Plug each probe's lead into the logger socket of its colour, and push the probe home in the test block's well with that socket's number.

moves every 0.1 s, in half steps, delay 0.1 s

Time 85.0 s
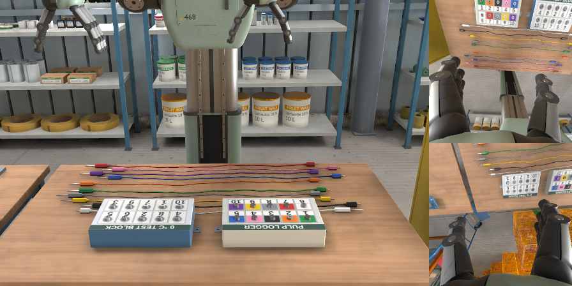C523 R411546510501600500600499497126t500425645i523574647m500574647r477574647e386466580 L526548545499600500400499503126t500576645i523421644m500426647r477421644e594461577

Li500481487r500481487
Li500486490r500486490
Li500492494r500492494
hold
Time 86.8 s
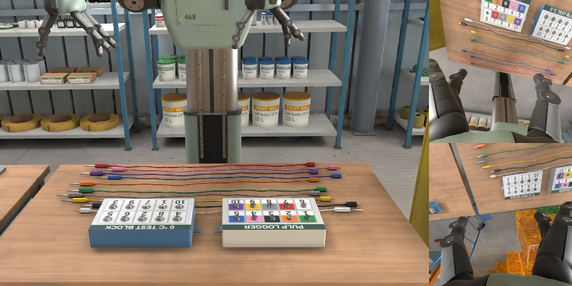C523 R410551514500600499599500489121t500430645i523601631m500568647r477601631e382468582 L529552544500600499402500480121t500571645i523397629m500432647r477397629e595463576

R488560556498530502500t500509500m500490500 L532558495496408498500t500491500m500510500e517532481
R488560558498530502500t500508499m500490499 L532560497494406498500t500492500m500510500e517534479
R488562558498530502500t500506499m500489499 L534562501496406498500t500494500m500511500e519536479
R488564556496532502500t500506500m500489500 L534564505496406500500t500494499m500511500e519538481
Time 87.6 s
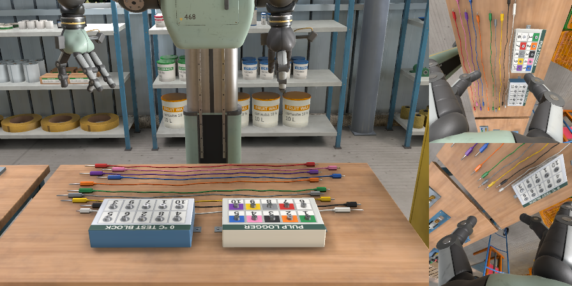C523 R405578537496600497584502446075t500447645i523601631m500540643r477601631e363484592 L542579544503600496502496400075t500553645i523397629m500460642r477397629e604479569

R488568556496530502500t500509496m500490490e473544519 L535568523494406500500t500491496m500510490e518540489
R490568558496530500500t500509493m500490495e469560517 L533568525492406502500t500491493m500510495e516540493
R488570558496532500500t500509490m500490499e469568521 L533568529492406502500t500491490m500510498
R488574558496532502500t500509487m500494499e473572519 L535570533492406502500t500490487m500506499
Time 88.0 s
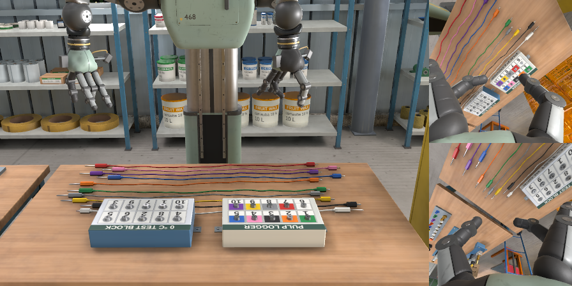C523 R403594549495600495570500428051t500459640i523601631m500528631r477601631e356495597 L549594548505600495566493425051t500542640i523397629m500472631r477397629e609488567

R490574556496530502500t500509490m500494499e477574519 L533570537490406502500t500490490m500506499
R490574554496528500500t500509494e479572529 L533572541490408502500t500491495m500504500e530576499
R490576556494530500500t500507498m500497500e481568535 L533574545490406502500t500493498
R490576558494530500500t500506500e485562534 L536576549490406504500t500494500e532582515
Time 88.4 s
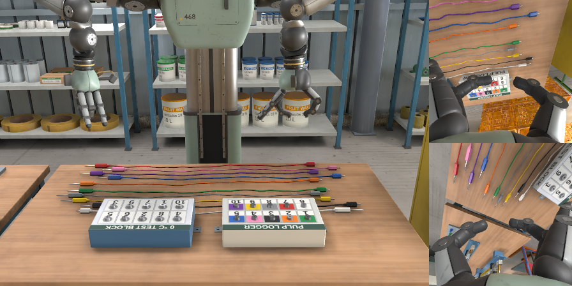C523 R400610561493600494551499414033t500470628i523601631m500521630r477601631e351511602 L557610555507600494599492486033t500529628i523397629m500479630r477397629e614501566

R490576558496530500500t500507501e489552536 L534574551490408504500t500494501e533582521
R490576556496530500500t500503500i500501499m500498499r500501499e491546536 L534574553490408504500t500497500m500503499e537588533
R490578556494530500500t500507498i500499501m500490496r500499501e493542536 L534576557488408504500t500494498i500503502m500510496r500503502e533578543
R492582556494530500500t500501500i500502498m500501500r500502498e495534534 L534578561488408506500t500498500i500500499m500499500r500500499
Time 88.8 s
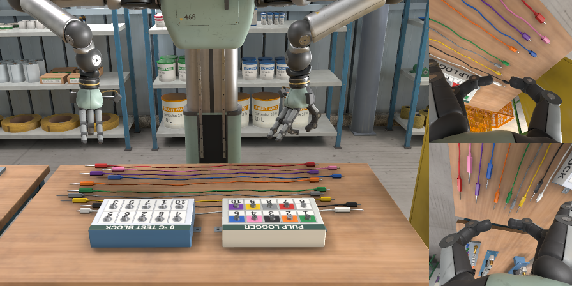C523 R398625571491599493532496405026t500476629i523601631m500520630r477601631e348523611 L563625565509599493589495546026t500524629i523397629m500480630r477397629e621519570

R492582556494530498500t500501500i500502498m500499500r500502498e497524532 L532580565488408506500t500498500i500500499m500501500r500500499
R492580556494530498500t500500501m500505502e499518528 L532578567488410504500t500500501i500498498m500495502r500498498
R492570548494526500500i500503497r500503497e499516520 L528568561488422504500i500499500r500499500e530552569
R493556540496520500500e500514512 L522552547490438504500e531546579
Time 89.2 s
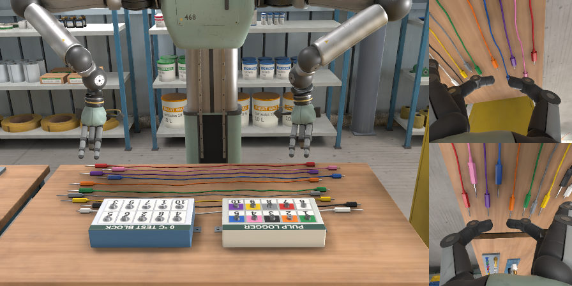C523 R395644584488599491507492401022t500478629i523600632m500518630r477600632e347529617 L571644579511599491532505594022t500522629i523398629m500482630r477398629e627532580

R497538528498512498500 L517536535494458504500i500500501r500500501e522528565
R499524518498508498500 L511524524496474504500e515514548
R498512510 L504512512496486502500
Li500499498r500498498
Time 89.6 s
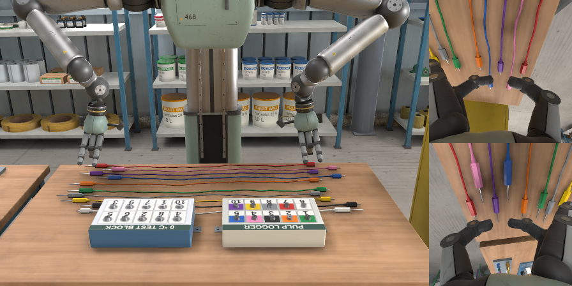C523 R394652589487599490498490401024t500478629i523600631m500520630r477600631e347531619 L575652586512599490504510599024t500522629i523399631m500480630r477399631e632539594

L498498500500500500500r500498498
Li500497497
hold
Lr500497497
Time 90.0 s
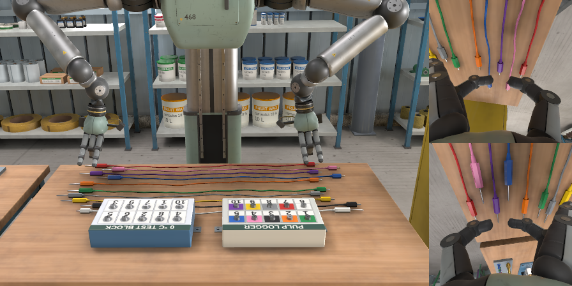C523 R394652589488599490498490401024t500478629i523600631m500520630r477600631e347531619 L574652586512599490503510599024t500522629i523400632m500480631r477399631e632539594

hold
L500498504
R502498504
hold
hold
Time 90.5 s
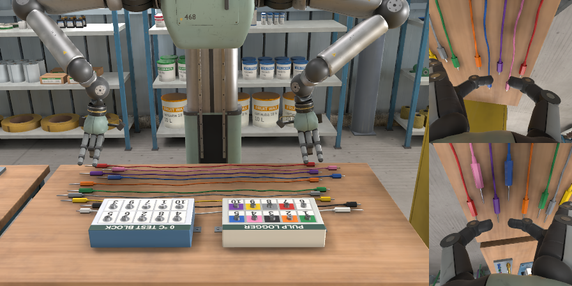C523 R394652590488599490498490401024t500478629i523600631m500520630r477600631e347531619 L574652586512599490503510599024t500522629i523400631m500480631r477399631e632539595

hold
R502512502500502500500 L506514498
R506528500 L512528492500498500500e502512514
R510534500500502500500 L514534490e500514512
R510534500 L512534492500498502500
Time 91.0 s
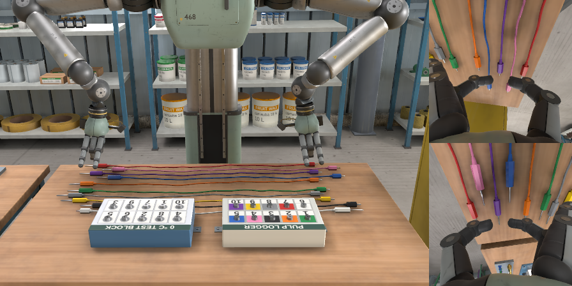C523 R395655590488599491497490401024t500478629i523600631m500520630r477600631e348533617 L575655585512599490503510599024t500522629i523400631m500480631r477399631e632540596

R508526502 L508528494
R504516502 L504518498
R500508502500502500500 L502508500
hold
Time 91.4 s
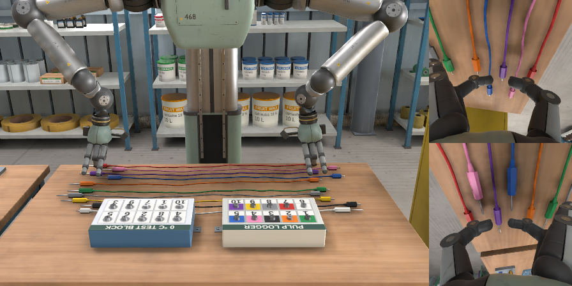C523 R396661590487599491497490401024t500478629i523600631m500520630r477600631e349537612 L577661583512599490502510600024t500522629i523400631m500480631r477399631e632542596

hold
hold
hold
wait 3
R500512500 L500512502
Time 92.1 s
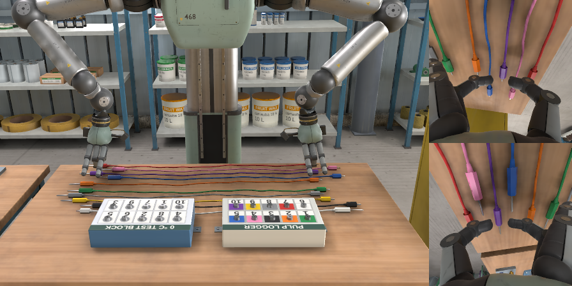C523 R396661589487599491496490401024t500478629i523600631m500520630r477600631e349537611 L577661583511599490502510600024t500522629i523400631m500480631r477399631e632542596

R502526500500498500500 L500526500
R502534500 L500534500
R502534500 L500534500
R500528502 L500528502
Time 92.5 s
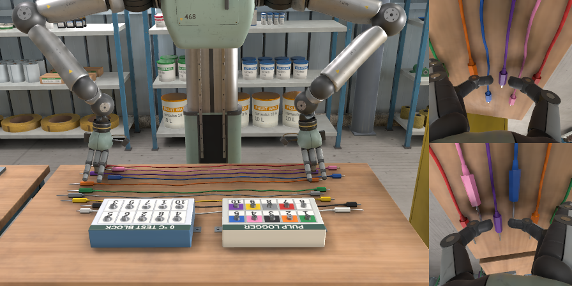C523 R396667589487599491497490401024t500478629i523600631m500520630r477600631e350540609 L577667583511599490502510600024t500522629i523400631m500480631r477399631e630545594

R500520504 L500520504
hold
hold
R500504500
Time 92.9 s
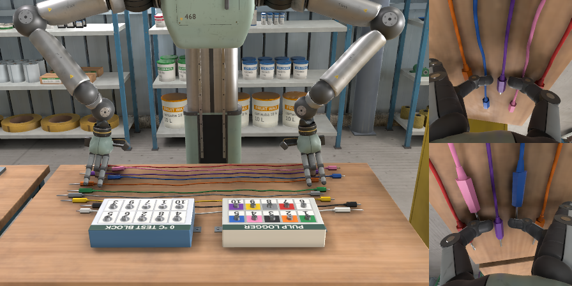C523 R396670589487599491497491400023t500479628i523600631m500520630r477600631e351542607 L577670583511599490502510600023t500521628i523400631m500480631r477399631e629547593

Rt500499502
Rt500501502i500502498m500499501r500502498 Lt500499501i500498498m500502500r500498498
Rt500504501m500495500 L500502500t500496501m500505500
R500502500496500500500t500504501m500495500 L502504500
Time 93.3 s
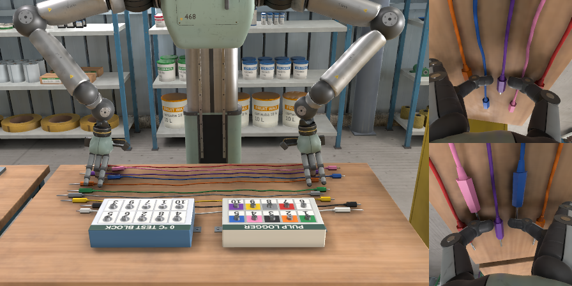C523 R396670589488599492497491400021t500480628i523600632m500519631r477600632e351542606 L577670583511599490502509600022t500521628i523400632m500481631r477400631e629547593

Rt500504501i500503497m500495500r500503497 L502504498498500498500t500496501m500505500
Rt500503501m500495500 Lt500497501i500497497m500505500
Rt500503501m500495500 Lt500497501m500505500
Rt500503501m500495500 Lt500502501m500501500
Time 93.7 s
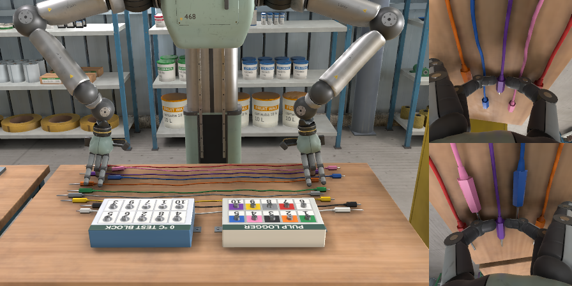C523 R396670590488599491497491400011t500484628i523599632m500513631r477599632e351542607 L577670584512599490502509600013t500517628i523401632m500487631r477400631e629548593

Rt500502499i500503497m500495497r500503497 Lt500493496i500498498m500514491r500499499
Ri500502498r500502498 Lt500484490i500501500m500526480r500502502
Ri500501499r500501499 Lt500479486i500503503m500530474r500505504
Rt500503499m500495498 Lt500482489i500504503m500526480r500506504
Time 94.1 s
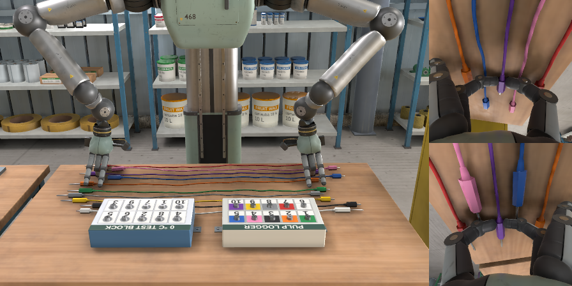C523 R396670589488599491497490401009t500484628i523598633m500511630r477598633e351542607 L577671583512599490502510600008t500516627i523404635m500490629r477402633e629548593

Lt500484491i500503502m500524483r500505504
Lt500485492r500505504
Lt500484492i500503502m500525483r500505503
Lt500484491i500504502m500526481r500501501
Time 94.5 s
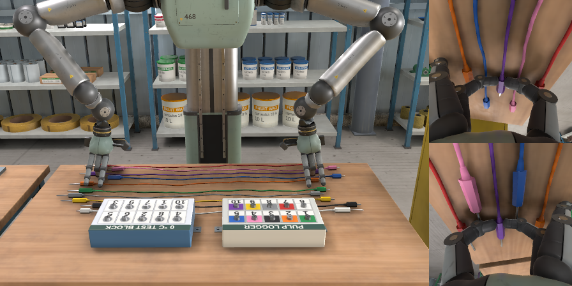C523 R396670589488599491497490401009t500484628i523597634m500511630r477597634e351542607 L577670583512599490502510599008t500515627i523408638m500490629r477408638e629547593

R500498500 L502500500t500483491i500504503r500500499
R502478498498500498500 L500480500498498502500t500483490i500505503m500527480r500501501
R506454494498502496500 L496454496496496506500t500482490m500528479r500501500
R521434481496504486500t500504498i500502498r500502498 L483434483493492516500t500482488i500501501m500529477
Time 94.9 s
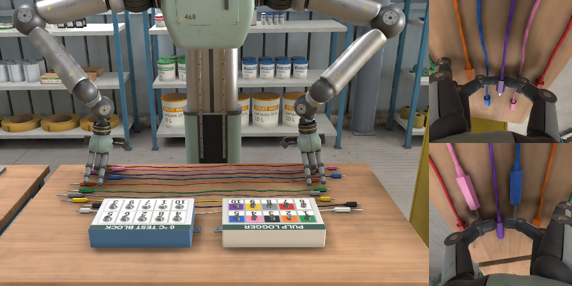C523 R396667589489599490497490401008t500485629i523597634m500511630r477597634e351541608 L577668583511599489501511599007t500515628i523412641m500490630r477411640e630547594

R539428465493506476500t500505498i500501499m500494497r500501499 L471428469489488526500t500483489i500503502m500528478r500498499
R553434452491508472500i500501500m500493497r500501500 L459438455487486530500t500486492i500504502m500523483r500499500
R560444442491510470500t500505497i500501499m500492496r500501499 L450452448485486532500t500489494i500502501m500519488r500500499
R562450438491510468500t500506497i500500499m500491495r500500499 L446462442485486532500t500490495i500502501m500518489
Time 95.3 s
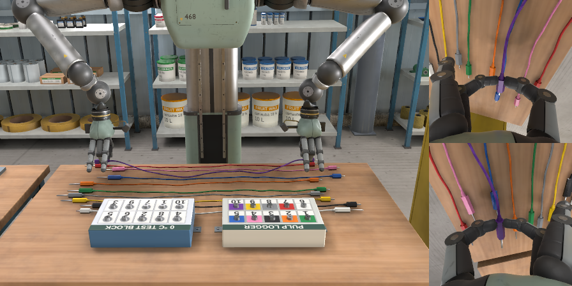C523 R406653580505599485490486402008t500485629i523596635m500511631r477596635e348534616 L570654575494598481490518598007t500515628i523416643m500490631r477412641e635537604

R564452434489510466500i500497502m500490495r500497502 L444464440485486532500t500489493i500502501m500519487r500499499
R564456438489510466500t500507496i500494504m500489494r500494504 L446466440485484532500
R564458440489510466500i500494504m500488493r500494504 L448468444485484532500
R562458440489510466500t500508496i500494504m500487493r500494504 L448470444485486532500i500501500
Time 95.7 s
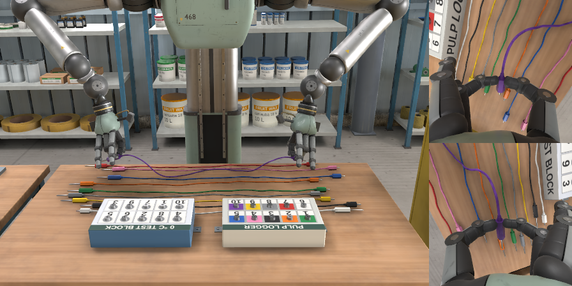C523 R420643566527593476478482404008t500485629i523592637m500511631r477592637e348532616 L557646561474591469474524593007t500515628i523418644m500490631r477417644e636535606

R560460440491510466500i500495503m500487492r500495503 L448474446485486530500e495508482
R560464438491510466500t500509495i500495503m500486492r500495503 L448474444483484533500t500490494i500502500m500517488e493512478
R560466438489510466500i500496502m500485491r500496502 L448476442483486533500i500503501r500495497
R558468440489510466500t500510494i500496502r500496502 L450480444485486530500t500488493i500503501m500519487
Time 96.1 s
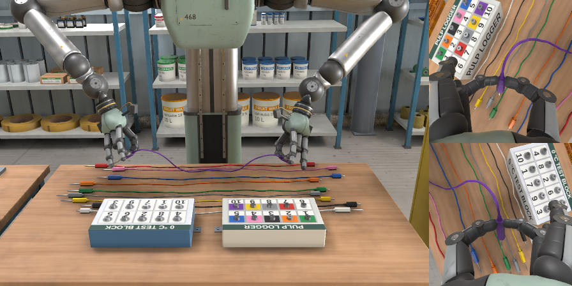C523 R434634552547582467467482407007t500486629i523586641m500511631r477586641e348533612 L546640548457579455458526587007t500515628i523420644m500490631r477417643e635536603

R556470442489510466500m500484490 L450480448485486530500t500489493
R556472442489510466500m500483489 L450480446485484532500t500490494m500517489
R556474442489512466500t500511493i500498501r500498501e513522462 L448482446485484532500t500488493m500519487
R554476444489510466500m500482488e519528457 L450484446485486532500t500486491m500522484
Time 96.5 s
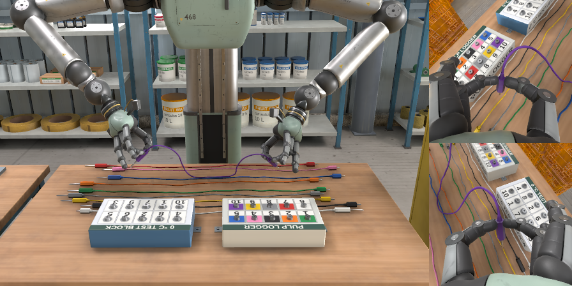C523 R446628538562566458456485412007t500486629i523583642m500511631r477583642e350537606 L535635535446562443443523579007t500515628i523422645m500490631r477413641e632543597

R552478444489510466500t500512493i500497501m500481488r500497501e521534459 L450486446485486532500i500501501
R552480444489510466500t500512492i500497502m500480487r500497502 L450488446483484531500t500490494i500502501m500517489
R552482446489510466500t500513492i500498501m500480486r500498501 L452488447485484530500t500487492i500501501m500521485
R552484446489512466500t500512492 L452488449485486530500t500485490m500524482e451560466
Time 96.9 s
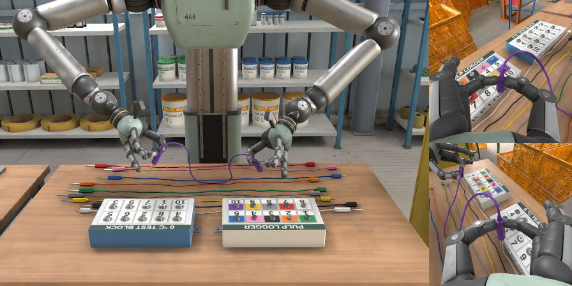C523 R458623525573545448446490416007t500486629i523580644m500511631r477580644e355544598 L524632523441542431430516570007t500515628i523423645m500490631r477413641e625554589

R554486446489512466500t500514491m500478485 L450492448485486530500t500488493i500501500m500520487e443564466
R558494442491510470500m500478484 L446500446485486530500t500490494i500501500m500517489e435572468
R558506444493508476500m500477483 L448508446487486526500t500487492i500500499m500521485e429572474
R545526461496504486500t500513491i500499500m500478485r500499500 L461526459493492516500t500488493i500499500m500519487e437558482
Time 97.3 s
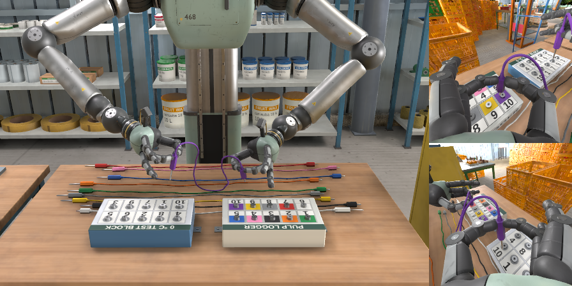C523 R470621512577524440439498421007t500486629i523579644m500511631r477579644e363556589 L513631511441520422421506561007t500515628i523424646m500490631r477413641e614568583

R525540481t500512492i500498501m500480487r500498501 L475542479t500486491m500522484e454540489
R510540496t500511493m500482488 L490542494e470528495
R504528502 L496528500t500490494i500501500m500517489e480518499
R500514504 L502514502e490508500
